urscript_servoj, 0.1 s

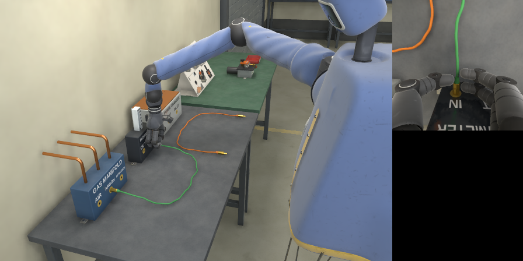R joints 99 50 -118 89 -68 6 39, 818 -450 48, 2 0 -100, 1 100 0, 12, tips 0 -18 158, 15 14 159, -15 18 159. Torso joints 758. Base. Camera 181 858 900, 28 -83 -48, -95 -30 -3
servoj([1.7328, 0.8690, -2.0640, 1.5449, -1.1888, 0.0974, 0.6846])
rq_move(236)
set_thumb([0.000, -0.018, 0.158])
set_index([0.015, 0.014, 0.159])
set_middle([-0.015, 0.018, 0.159])
set_torso([0.758])
set_base([0.000, 0.000, 0.0000])

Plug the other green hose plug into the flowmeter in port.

servoj([1.7413, 0.8782, -2.0614, 1.5610, -1.1967, 0.0962, 0.6856])
rq_move(193)
set_thumb([0.000, -0.030, 0.160])
set_index([0.015, 0.028, 0.160])
set_middle([-0.015, 0.028, 0.160])
set_base([0.000, 0.000, 0.0001])
